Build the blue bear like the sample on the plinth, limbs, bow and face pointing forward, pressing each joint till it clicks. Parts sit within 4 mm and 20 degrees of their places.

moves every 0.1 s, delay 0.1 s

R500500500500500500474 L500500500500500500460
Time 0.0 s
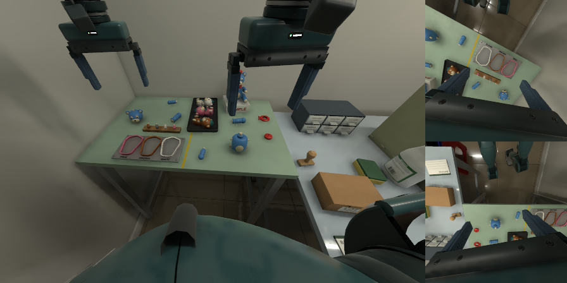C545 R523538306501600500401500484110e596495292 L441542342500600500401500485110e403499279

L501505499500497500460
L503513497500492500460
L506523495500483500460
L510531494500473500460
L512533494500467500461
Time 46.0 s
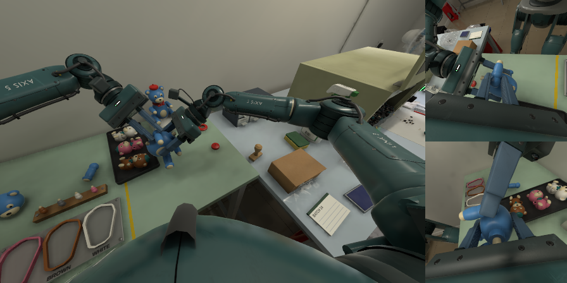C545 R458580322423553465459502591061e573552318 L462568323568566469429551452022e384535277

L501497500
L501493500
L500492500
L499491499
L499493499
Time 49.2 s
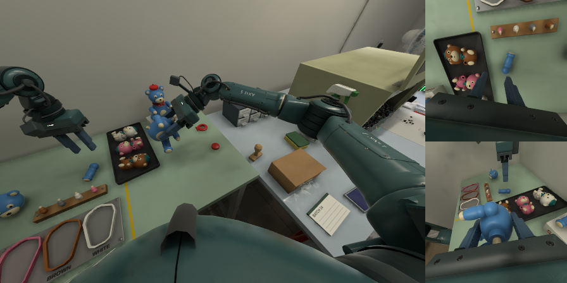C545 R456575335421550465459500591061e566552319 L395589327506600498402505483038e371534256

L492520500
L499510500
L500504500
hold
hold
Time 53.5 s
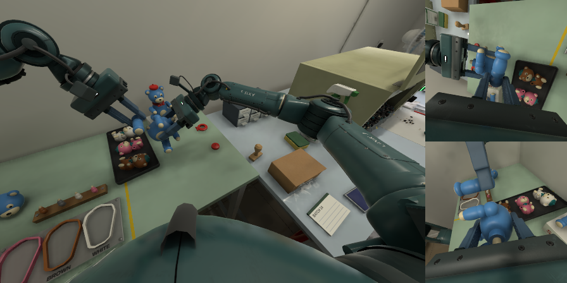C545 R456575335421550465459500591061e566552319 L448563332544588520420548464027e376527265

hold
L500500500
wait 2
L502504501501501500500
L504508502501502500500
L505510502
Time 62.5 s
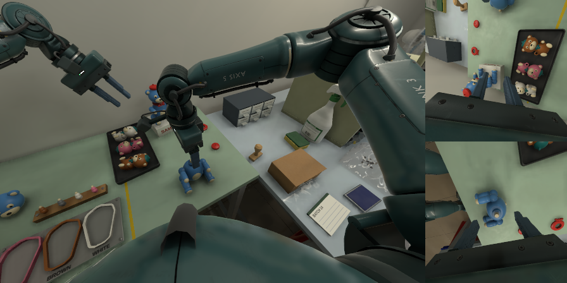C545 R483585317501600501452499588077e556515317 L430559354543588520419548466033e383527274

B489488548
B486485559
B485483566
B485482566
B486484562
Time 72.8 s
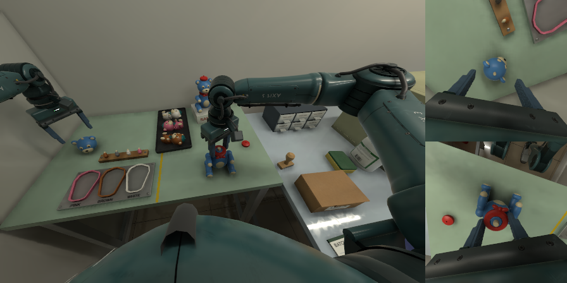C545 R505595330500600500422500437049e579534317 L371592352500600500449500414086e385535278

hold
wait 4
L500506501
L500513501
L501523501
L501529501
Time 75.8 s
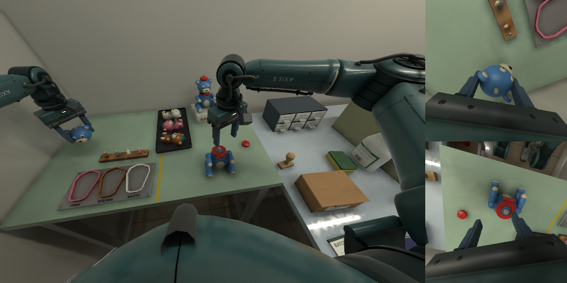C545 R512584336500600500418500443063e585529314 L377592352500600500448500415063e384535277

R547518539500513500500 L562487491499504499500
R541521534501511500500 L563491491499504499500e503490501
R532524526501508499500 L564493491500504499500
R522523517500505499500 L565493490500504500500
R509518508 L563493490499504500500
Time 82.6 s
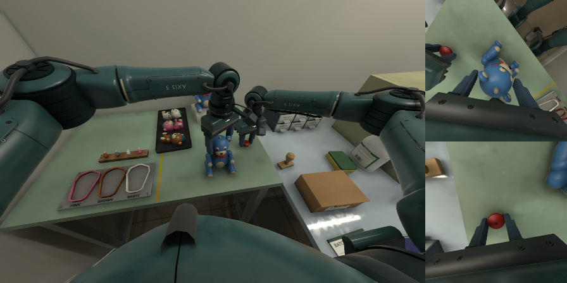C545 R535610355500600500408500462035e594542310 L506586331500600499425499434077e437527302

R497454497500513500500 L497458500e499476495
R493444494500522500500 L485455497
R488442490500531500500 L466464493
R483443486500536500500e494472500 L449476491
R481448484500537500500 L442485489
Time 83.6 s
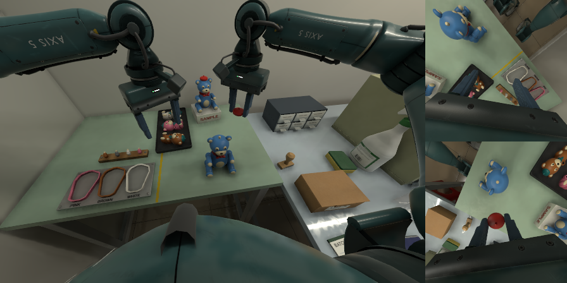C545 R515562338501600500427500569035e585517312 L461563322501600500425500434077e396516284

R471519475500523501500e484497505 L455495491
R482526485500514501500 L466496494
R492521494500506500500 L478498496
R499514499 L489499498
L496500499
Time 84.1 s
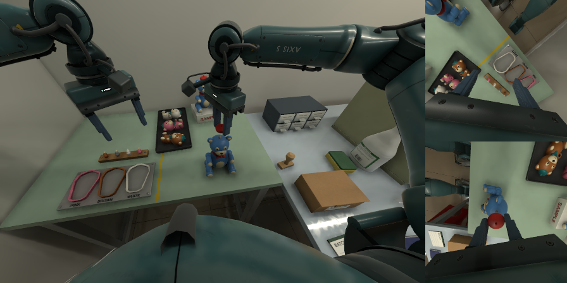C545 R506571330501600501445500584035e580518314 L445560320500600500425500434077e386518275

hold
R500500500
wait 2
R498503500
R497506500
R498508500
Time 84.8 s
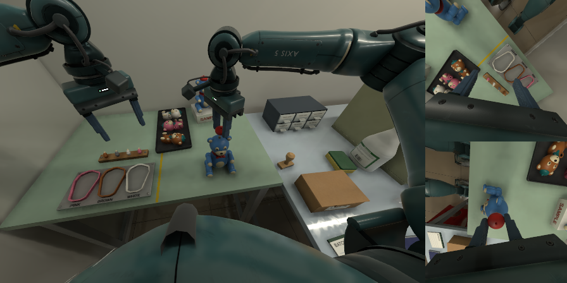C545 R506573330500600500445500584035e580518314 L444560319500600499425500434077e385518275

R499509500
R499508500
R499507500
R500507500
R500507500
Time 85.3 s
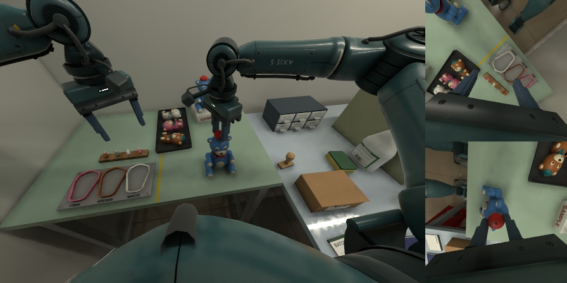C545 R505577330500600500445500584035e579520315 L445561319500600499425500434077e385518274

R500507500
R500507500
R501510500
R501513500
R501516500499500499500
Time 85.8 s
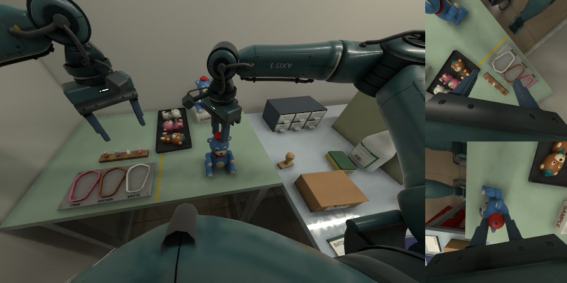C545 R505578331500600501445499584035e579522315 L445561319500600500425500434077e385519275

R501518500
R501518500
R501517499
R502509499 L500500502500500500500
R502502499
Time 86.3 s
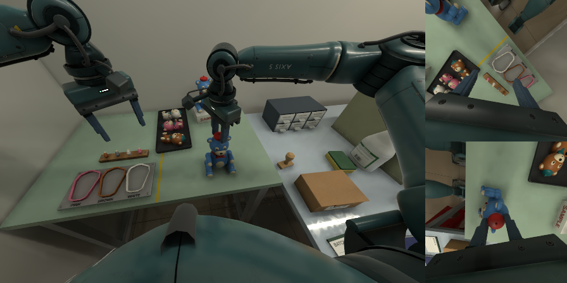C545 R505579331500600502445499584035e579522316 L445561320500600500425500434077e385519275

R501501499 L500500501
hold
hold
R501501499499500499514
hold
hold
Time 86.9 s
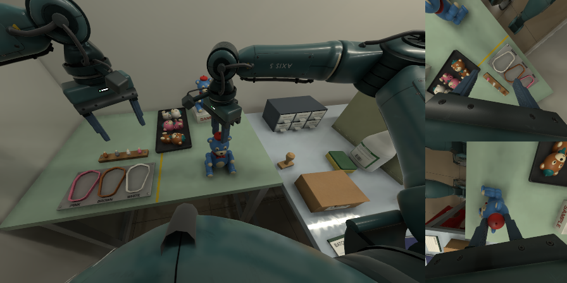C545 R505579330501600501445500584040e579522315 L445560319500600500425500434077e385518274

hold
R500494500
R500485500
R506473501
R517462502500500501500
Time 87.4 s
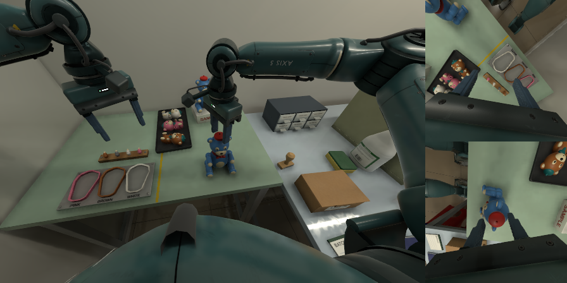C545 R506574330501600500445500584049e580519314 L445560319500600500425500434077e385518274

R529464502e525486486
R538476503e532492483
R535488503
R525495502500500500500
R513498501
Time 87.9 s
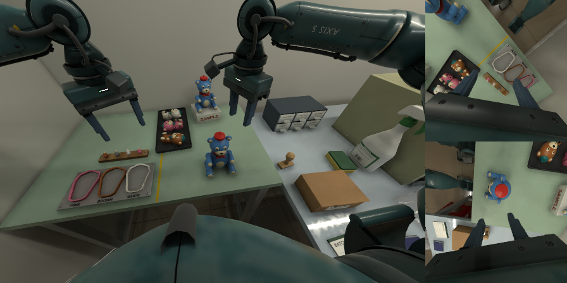C545 R521561331500600500445500584049e593516307 L444560319500600500425500434077e385518274

R505499501
hold
R500500500
hold
hold
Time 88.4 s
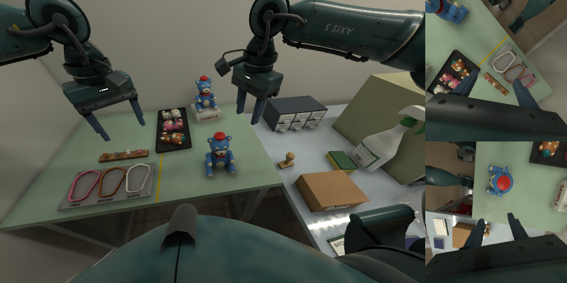C545 R524560332500600500445500584049e594516306 L445560319500600500425500434077e385518274

hold
hold
hold
hold
hold
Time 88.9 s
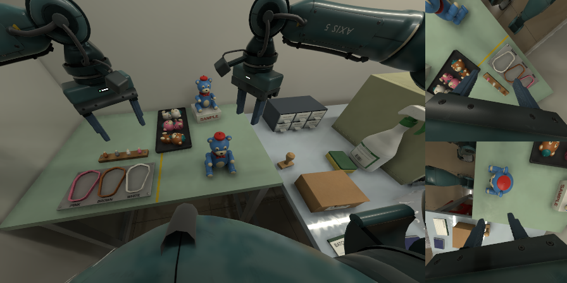C545 R524560332500600500445500584049e594516306 L445560319500600500425500434077e385518274

done
